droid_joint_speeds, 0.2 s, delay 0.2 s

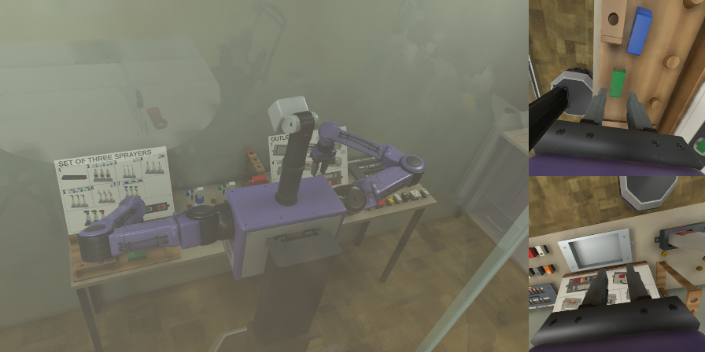R joints 133 82 51 124 -49 -109 73, 405 -336 274, 1 0 -100, -4 100 0, 34. L joints 67 94 82 117 -84 -73 -44, 350 432 71, 0 0 -100, 100 -2 0, 38. Torso joints 824. Base. Camera -716 455 1361, 68 -33 -65, -34 -93 12

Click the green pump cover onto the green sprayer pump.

[0.00, 0.00, 0.00, 0.00, 0.00, 0.00, 0.00, 0.64, 0.00, 0.00, 0.00, -0.02, 0.02, 0.00, -0.03, 0.60, 0.000, 0.000, 0.000, 0.00]
